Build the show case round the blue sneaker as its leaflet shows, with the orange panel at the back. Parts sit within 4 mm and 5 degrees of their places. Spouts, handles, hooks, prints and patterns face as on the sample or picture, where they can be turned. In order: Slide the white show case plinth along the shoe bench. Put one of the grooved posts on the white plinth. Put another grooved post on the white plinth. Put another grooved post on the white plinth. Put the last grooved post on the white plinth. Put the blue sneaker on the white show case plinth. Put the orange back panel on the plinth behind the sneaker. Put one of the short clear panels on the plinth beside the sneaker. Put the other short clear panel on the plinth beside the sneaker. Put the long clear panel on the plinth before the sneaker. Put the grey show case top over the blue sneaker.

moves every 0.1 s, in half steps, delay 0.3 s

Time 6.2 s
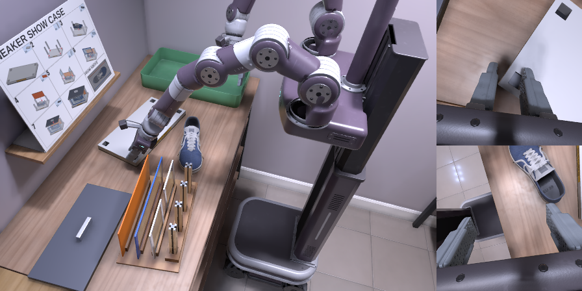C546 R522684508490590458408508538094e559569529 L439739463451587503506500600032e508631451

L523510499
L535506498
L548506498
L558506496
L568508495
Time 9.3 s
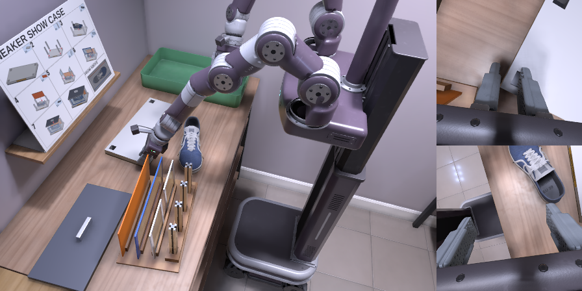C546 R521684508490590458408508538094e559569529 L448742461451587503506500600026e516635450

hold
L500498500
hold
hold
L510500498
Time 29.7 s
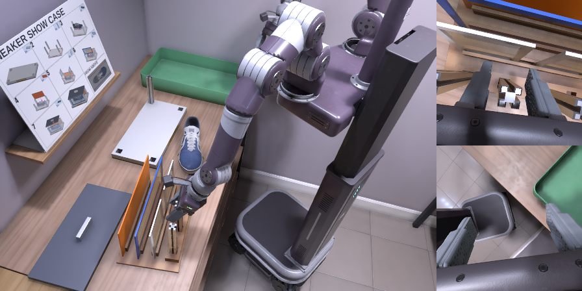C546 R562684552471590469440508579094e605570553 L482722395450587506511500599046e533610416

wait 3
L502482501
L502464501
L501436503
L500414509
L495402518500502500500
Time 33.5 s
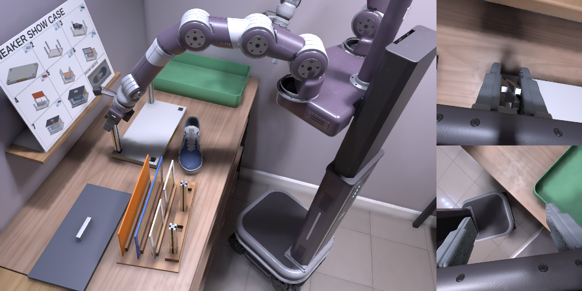C546 R562684553471590469440508579094e606569553 L420715476452587513527500596024e495613466

L505516498
L504518500
L502524501
L502528501
L502530501
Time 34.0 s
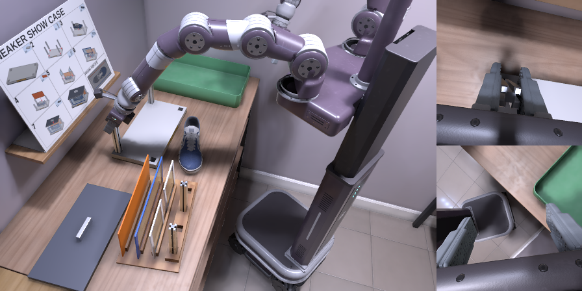C546 R562684553471590469440508579094e606569553 L420718476452587513527500596024e495615465

L499528502
L499524502
hold
L499524502
hold
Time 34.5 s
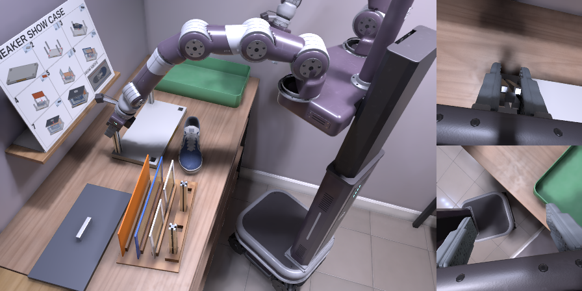C546 R563684553470590469440508579094e605569553 L420722476452587513527500596024e494620465

hold
L501518503
L501512503
L502506501
L502502501500500500522
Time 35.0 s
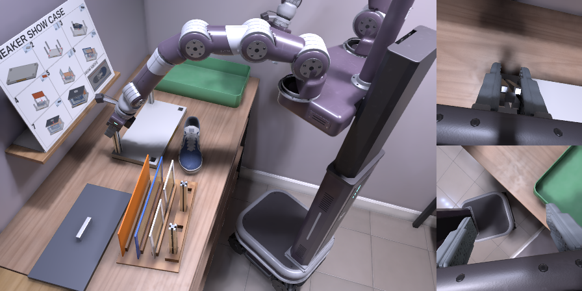C546 R563684553470590469440508579094e605570553 L420722476452587513527500596024e494620465

L502500501
L502498501
hold
L504492500
L504480500
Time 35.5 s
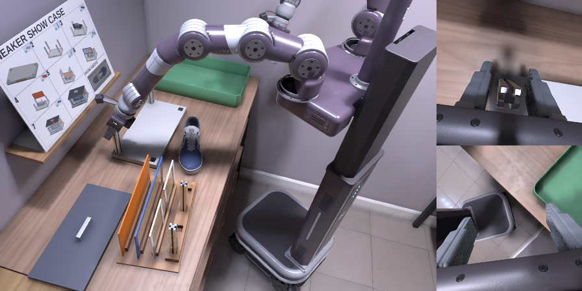C546 R562684553471590469440508579094e605570553 L420723476453587513527500596046e494620466

L504462500
L503436499
L506422497
L516418481
L527426465
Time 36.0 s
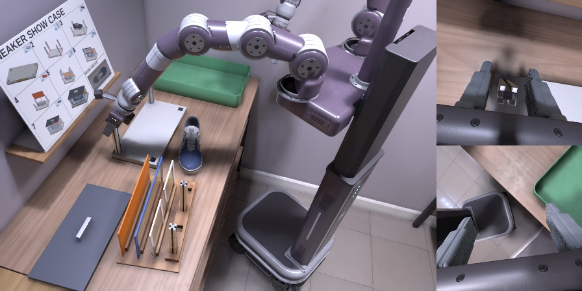C546 R562684553471590469440508579094e606569553 L420717476452587513527500596046e495616466

L543440439500498500500
L556458418
L561474408500496500500
L562486406
L563494404501498498500
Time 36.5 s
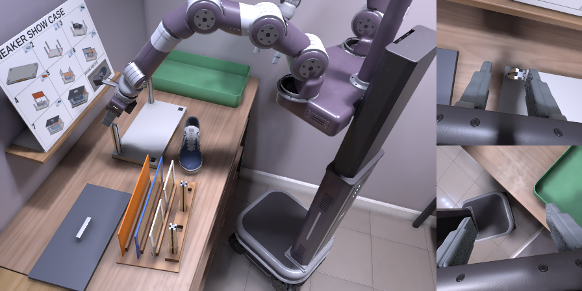C546 R562684553471590468440508579094e606569553 L426698466452587513526501597046e500597461

L561500403500496500500
L562504402500496500500
L562506402500496500500
L559508402
L558508404498496499500
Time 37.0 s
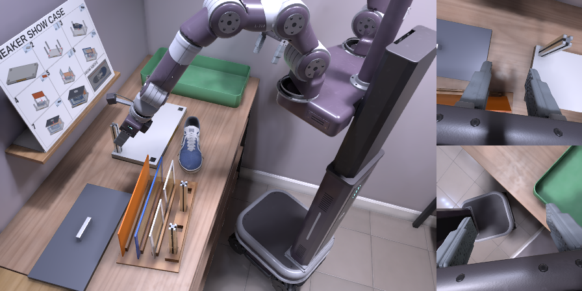C546 R562684553471590468440508579094e605570553 L441696441451586512523500597046e511591447

L561510403498496499500
L561510403500496500500
L560508405500496500500
L561510403500496500500
L560512405500496500500
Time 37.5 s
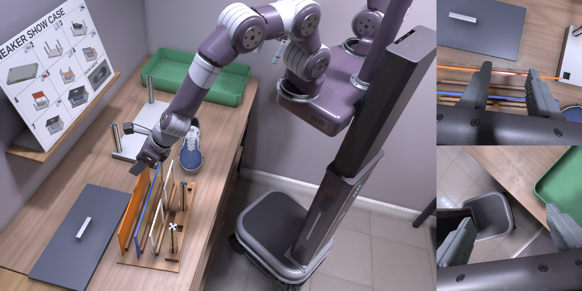C546 R562684553471590468440508579094e605570553 L456698415450586511520500598046e521592432

L559512407498496499500
L556516409498496499500
L552518417500496500500
L540518435500496500500
L525514461
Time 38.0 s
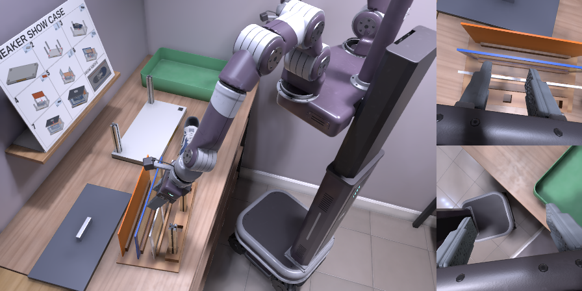C546 R562684552471590469440508579094e605570553 L472701389449586509517499599046e529596416

L513508484498498499500
hold
hold
hold
hold
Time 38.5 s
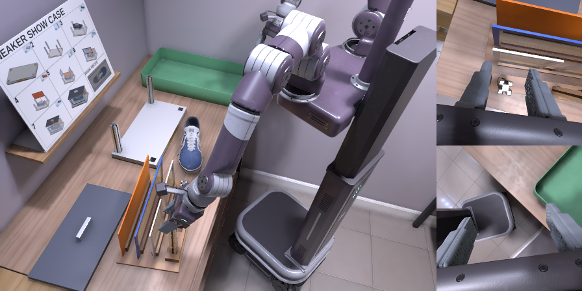C546 R562684552471590469440508579094e605570553 L479706376449586509515499599046e534602407

hold
hold
hold
L501496503
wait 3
L502516501
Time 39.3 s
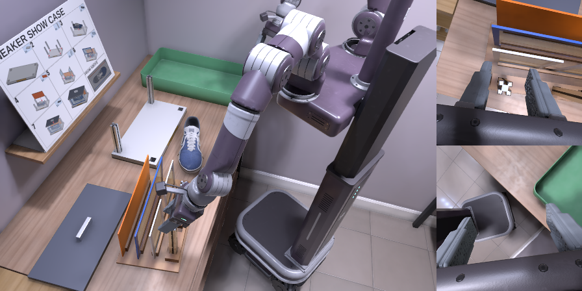C546 R562684552471590469440508579094e605570553 L479706376449586508515499599046e534602407

L502536501
L502552501
L501558498
L501554498
L502542501
L502520501
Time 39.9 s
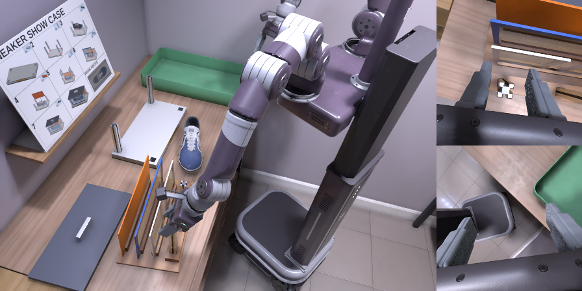C546 R562684552471590469440508579094e605570553 L479713377449586509515499599046e533607406

hold
L502496501
L502498501502500501460
L502498501502500501460
L502498501499498502469
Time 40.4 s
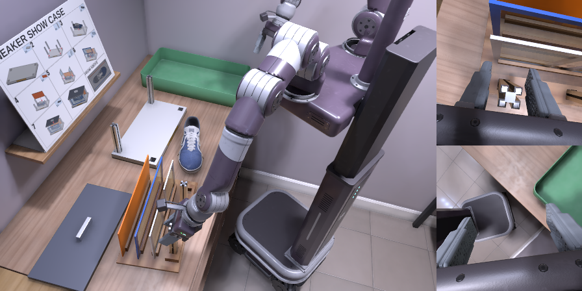C546 R562684552471590469440508579094e605570553 L479722376449586508515499599046e532616404

hold
L502498501500500500500
hold
hold
L502482501
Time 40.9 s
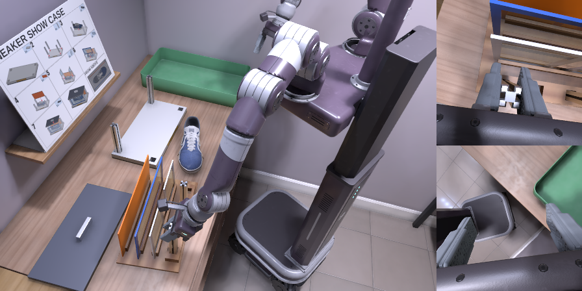C546 R562684552471590469440508579094e605570553 L479722376448585508514499599024e533616404

L503464504
L507448513
L514440525500502500500
L528446550
L540458575500504500500
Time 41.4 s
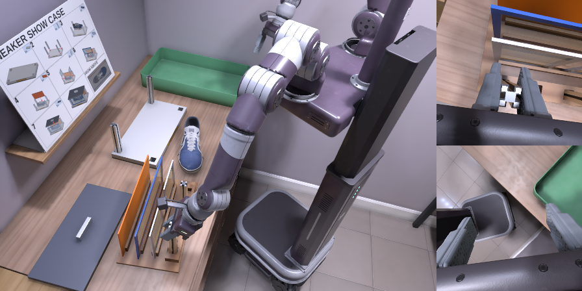C546 R562684552471590469440508579094e605570553 L479719376449585508514499599024e533613405

L547468592
L548478599501504498500
L544484602503506499500
L537488602503506499500
L526494603503506499500
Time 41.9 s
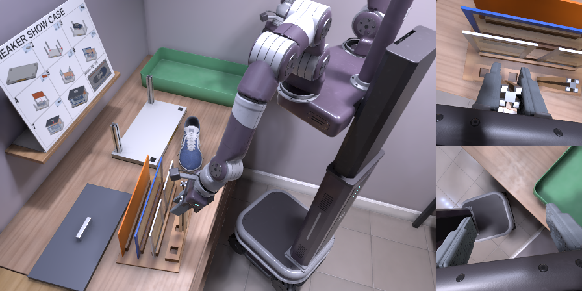C546 R562684552471590469440508579094e605570553 L487706391448585508516500599024e538597415

L511496609500506500500
L491498608500506500500
L475500604
L459502601502504501500e478506556
L449502595502506501500e465506547
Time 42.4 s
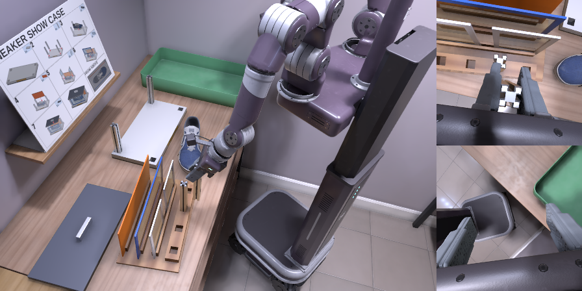C546 R562684552471590469440508579094e605570553 L495703418449586510520500598024e543590432

L438504590e458508546
L430504583502504501500
L425504576502504501500
L420504571501504503500
L417508565501504503500
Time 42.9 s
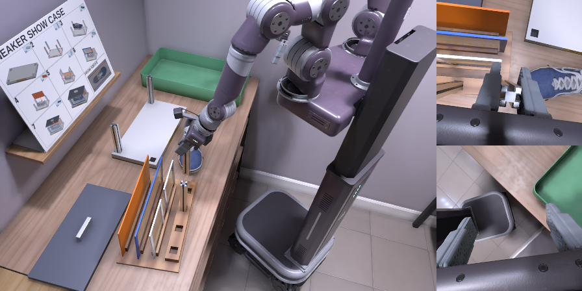C546 R562684552471590469440508579094e605570553 L483705444451586512523500597024e536590447

L416510558502504501500
L425516545502504501500
L441522531
L467528517
L487528507
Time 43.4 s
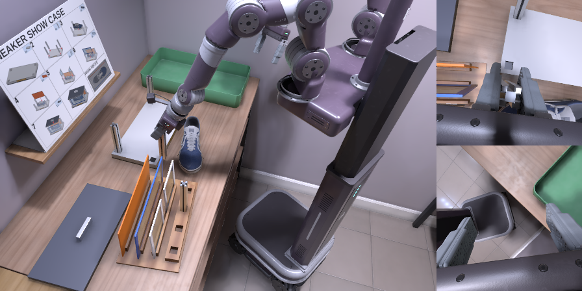C546 R562684553471590469440508579094e606570552 L461708462451586514527499596024e523597457

L499514502
hold
hold
L503498499
L503500499
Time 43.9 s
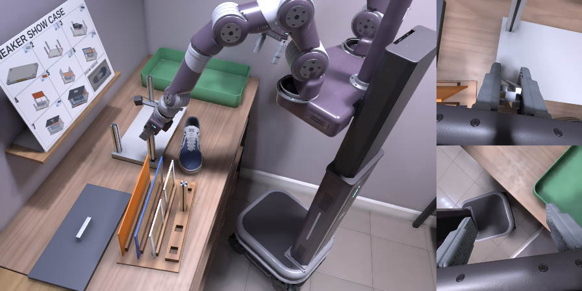C546 R562684553471590469440508579094e606570552 L453715467451586515528499596024e516604460

L503506499
L504510497
L505516498
L504518500
L500522500
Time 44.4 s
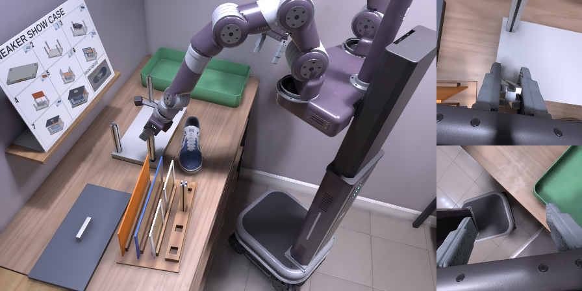C546 R562684553471590469440508579094e606570553 L452715467451586515528499596024e516605459

L500530500
L500530500
L499524502
L499524502
hold
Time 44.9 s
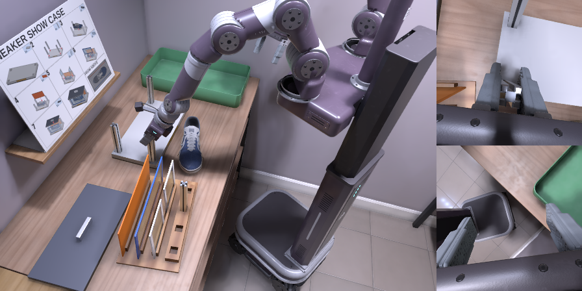C546 R562684553471590469440508579094e606570553 L453722467451586515528499596024e515611459

hold
hold
L499518502
L501512503
L501506503
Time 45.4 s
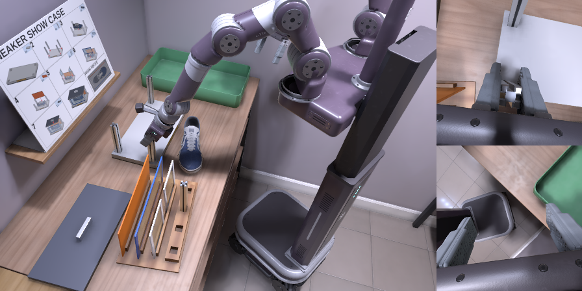C546 R563684553470590469440508579094e605570553 L453722467451586515528499596024e515612459

L501502503500500500522
hold
L502498501
hold
L503492499
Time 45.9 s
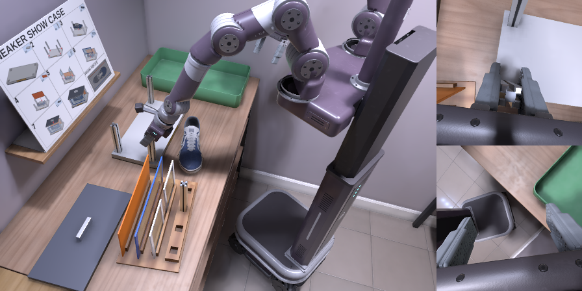C546 R562684552471590469440508579094e606570553 L453722467451586514528500596040e515612460

L503480499
L502464501
L502440501
L505424498
L512420490
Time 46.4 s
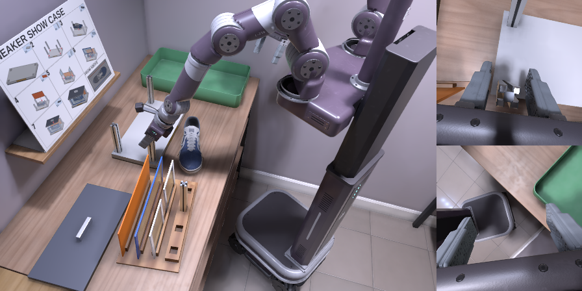C546 R562684553471590469440508579094e606570552 L453721467451586515528499596046e516611460

L518428478
L531448453501496498500
L544464428499494497500
L551482414499494497500
L556494405499492497500
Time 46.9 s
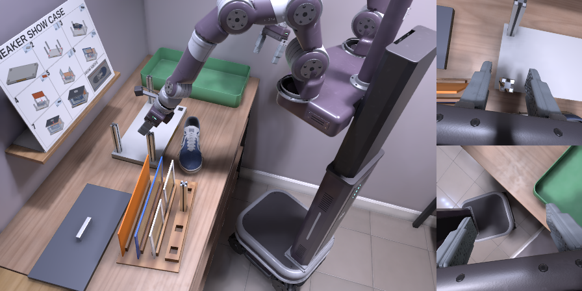C546 R562684553471590468440508579094e606570553 L454703465450586515528500596046e519594458

L556504405499492497500
L558508406499492497500
L558512409499494497500
L561516408498494499500
L560520410498492499500
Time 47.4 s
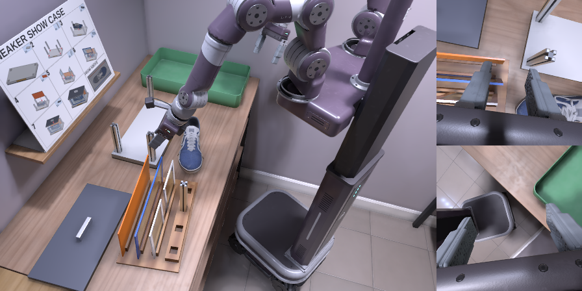C546 R562684552471590468440508579094e606570553 L467698442451586512522499598046e526587446

L556522418499494497500
L542520441499496497500
L527518465
L514510482498498499500
hold
